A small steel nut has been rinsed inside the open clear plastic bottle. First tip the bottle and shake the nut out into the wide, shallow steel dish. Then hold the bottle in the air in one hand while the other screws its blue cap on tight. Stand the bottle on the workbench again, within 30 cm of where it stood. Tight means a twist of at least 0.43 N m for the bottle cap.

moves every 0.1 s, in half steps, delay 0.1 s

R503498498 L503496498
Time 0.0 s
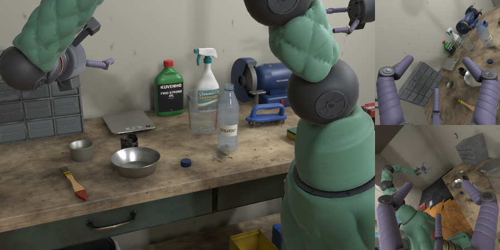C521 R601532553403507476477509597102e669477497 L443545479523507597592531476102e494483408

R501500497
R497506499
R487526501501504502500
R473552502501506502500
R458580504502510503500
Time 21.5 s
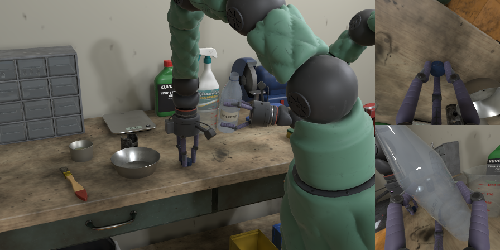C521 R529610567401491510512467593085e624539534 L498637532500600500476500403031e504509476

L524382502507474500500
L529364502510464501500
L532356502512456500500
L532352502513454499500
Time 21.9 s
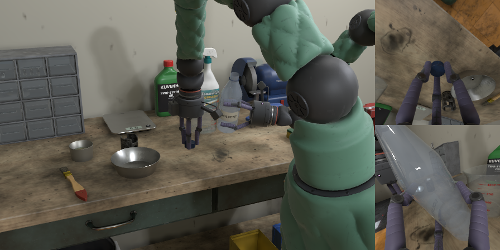C521 R529610567401491510512467593084e624539534 L502619533499600505492505400031e508495468

L531352505514452496500
L534352506514452496500
L542354512513450495500
L551360519513452495500
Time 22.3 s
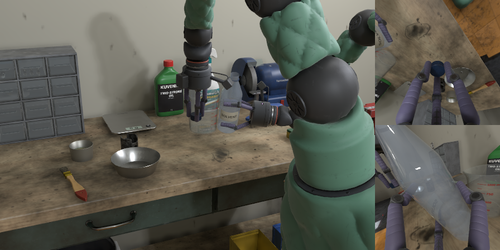C521 R529610567401491510512467593084e624540534 L506597534498599512517512402031e514482457

L565368532513454495500
L578376542513458495500
L590388554513460495500
L597400559515460494500
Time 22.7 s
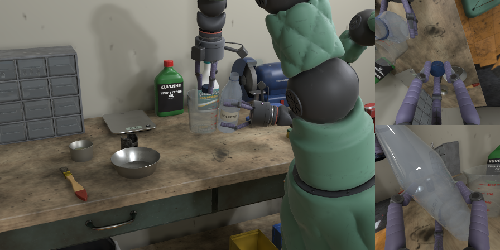C521 R529610567401491510513467593084e624540534 L517578540497598518540518410031e521475452

L600424564514458492500
L597446563516456491500
L583470555515454489500
R501496497 L566486545516452488500e523498528
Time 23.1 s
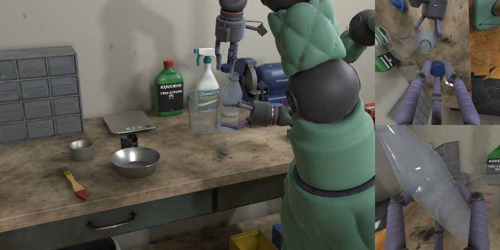C521 R529610567401491510513467593084e624540534 L531568550496597524560522423031e527474455

L542494529518452487500e514498515
L523496516518454487500
L511500507515462489500
L504500502513470490500
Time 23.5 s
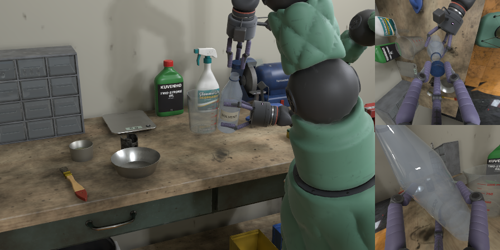C521 R529610567401491510513467594084e624539534 L536568554495595531578523442031e529473455

L501504502508480493500
L501508502
L499510503
L500514504
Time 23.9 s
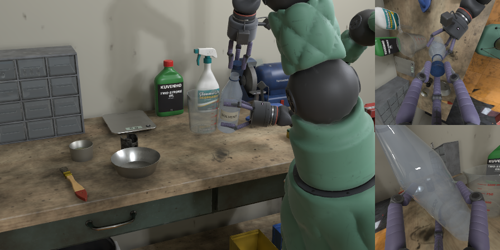C521 R529610567401491510513467593084e624539534 L537569555495594534583523449031e529473455

L499512503
L499512503
hold
L500504500
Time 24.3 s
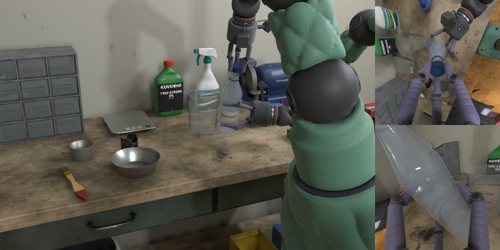C521 R529610567401491510513467593084e624539534 L536571556495594534583523449031e529474457

hold
hold
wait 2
L499500498
L500502500
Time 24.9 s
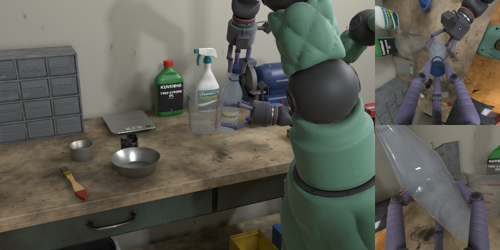C521 R529610567401491510513467593084e624539534 L536572556495594534583523449031e529474457

L500504500
L500506500
L500506500
L498508501
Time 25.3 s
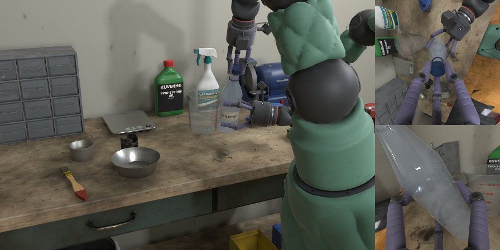C521 R529610567401491510513467593084e624539534 L536573556495594534583523449031e529475458

L499510503
L499512503
L499512503
L501512502
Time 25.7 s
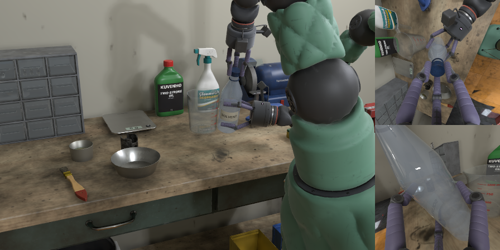C521 R529610567401491510513467593084e624539534 L536575557495594534583523449031e529476459

L502512503
L502512503
hold
R501496497 L501496497
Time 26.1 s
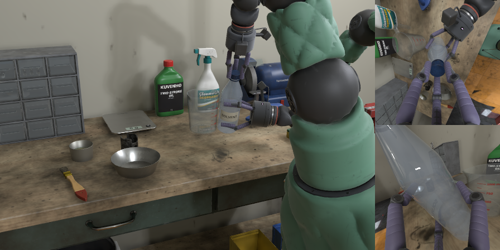C521 R529610567401491510513467594084e624540534 L536577558495594534583523450031e529477460

hold
hold
R501496497500500500500
hold
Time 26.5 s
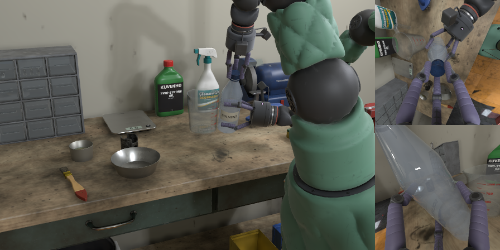C521 R529610567401491510513467594084e624539534 L536577557495594534583523449031e529477460

hold
L502496499501502502500
L502498499501522509500
L502500499498548517500
L500502500497574527500
L500504500496592533500
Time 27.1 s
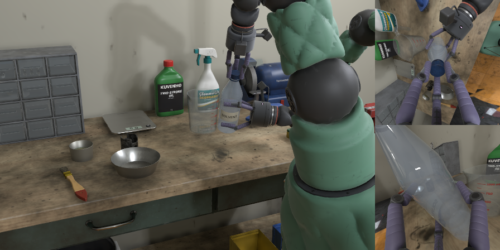C521 R529610567401491510513467594084e624540534 L536577557495594534575526439031e529477460

L500502500495602535500
L502502499494606538500
L502500499495606540500
L502500499495608540500
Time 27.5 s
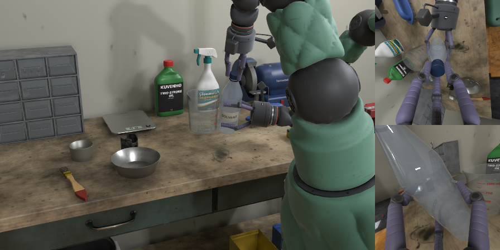C521 R529611567401491510513467594084e624540534 L536577558495594534529534410031e529476461

L501500497495608540500
L501502497494608538500
L501502497494608538500
L502502499494608538500
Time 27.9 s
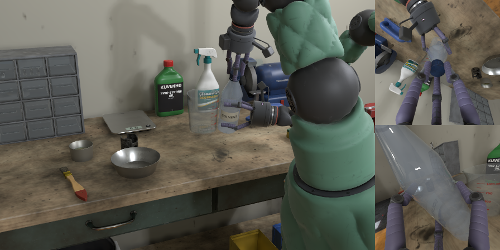C521 R529610567401491510513467594084e624540534 L536577558495594534470531410031e528476461

L502502499495608540500
L502502499495608540500
L502502499495608540500
L501502497494608538500
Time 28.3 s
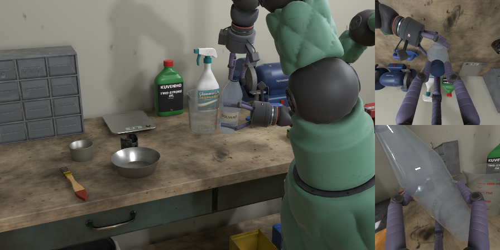C521 R529611567401491510513467594084e624540534 L536577558495594534422517440031e528475462

L501502497494608538500
L501502497494608538500
L502502499495608540500
L502502499495608540500
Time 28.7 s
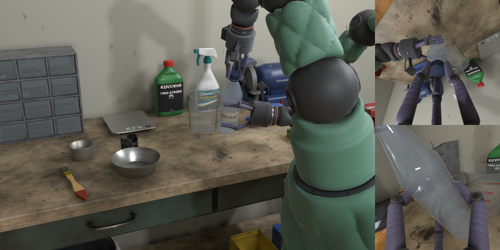C521 R529611567401491510513467594084e624539534 L536577558495594534400497492031e528475462

L502504499495608540500
L502504499494608538500
L502502499494608538500
L501502497494608538500
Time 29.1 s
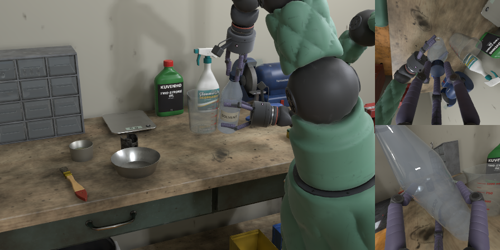C521 R529611567401491510513467594084e624540534 L536577558495594534414479546031e528475462

L501502497495608540500
L501502497495608540500
L501502497495610540500
L500502500495610540500
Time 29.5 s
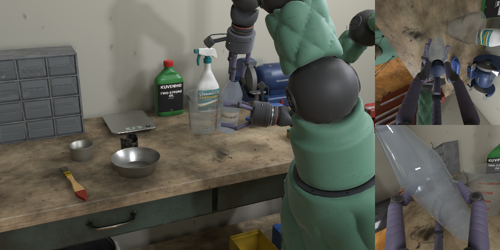C521 R529611567401491510513467594084e624540534 L536577558495594534457467584031e528475462

L500502500494608538500
L500502500494604538500
L501502497495596535500
L501502497497584530500
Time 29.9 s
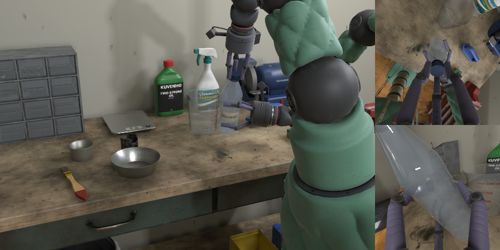C521 R529610567401491510513467594084e624539534 L536577558495594534515467593031e528475463

L501502497498566524500
L501500497500544516500
hold
hold
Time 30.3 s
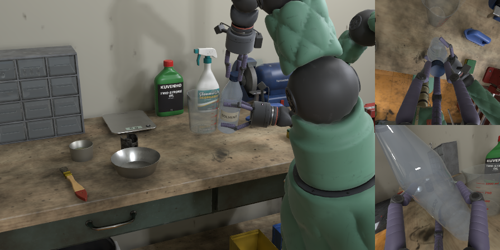C521 R529610567401491512515467593084e624540534 L536577558495594534547472584031e528474462

hold
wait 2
L500502500501504502526
hold
hold
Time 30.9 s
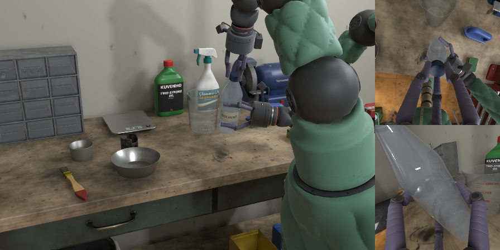C521 R529611567401491512515467593084e624540534 L536578558495594534549472583031e528474463

hold
L501500497
L501498497
L501496497500502500500
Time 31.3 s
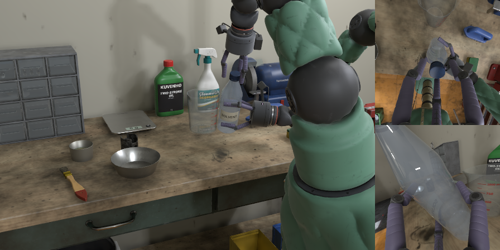C521 R529610567401491510512467594084e624539534 L536578558495594535551473582057e528475463

L501496497
L500492496
L501480490
L502462483
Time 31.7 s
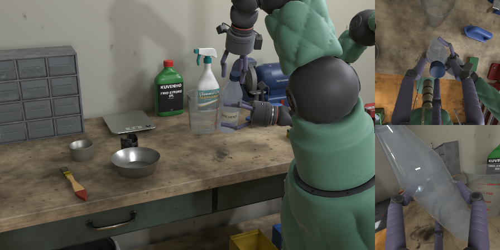C521 R529610567401491510513467594084e624539534 L536578558495594534551473582057e528474462

L498440469
R500496496 L487430454
R499500494495500499500 L467440440
R497504490487500498500 L447458429
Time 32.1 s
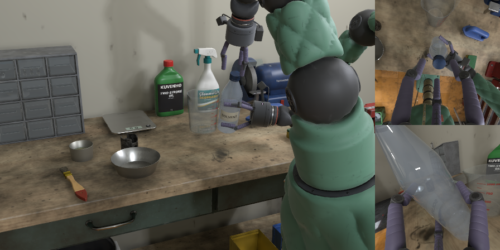C521 R529610567401491510512467594084e624539534 L534569553495594535551472581057e527470454

R495512487476500495500 L427474420
R493520481466502494500 L417482414
R491526477458502492500 L412484410
R492530475457502493500 L415486411
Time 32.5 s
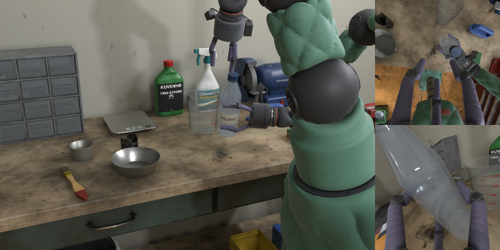C521 R528613565401495512512481597084e623539533 L523566541495594535551472581057e523467442

R494532478462500494500 L419486413
R497534483470500497500 L430488425
R498532489 L448490443
R501530495 L467492464
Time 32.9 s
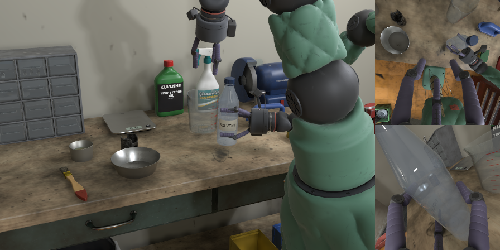C521 R527619562401500512512499599084e622541534 L511564529496594535551472581057e520465430

R502520499 L483494480
R502512499
hold
hold
